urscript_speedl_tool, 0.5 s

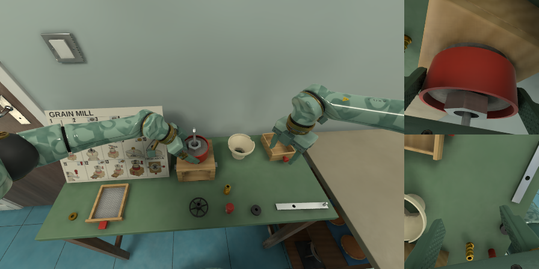R 276 457 339, -1 100 -1, 55 -1 -84, 70. L -42 506 394, 56 81 18, -31 1 95, 109. Base. Camera 1437, 0 73 68, 100 0 0

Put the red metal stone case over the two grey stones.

speedl(in_tool([0.000, 0.000, 0.000, 0.00, 0.00, 0.00]), a=5) # right
rq_move(93) # right
speedl(in_tool([0.008, 0.000, 0.013, 0.00, 0.00, 0.00]), a=5) # left
rq_move(93) # left
set_base([0.000, 0.000, 0.000])
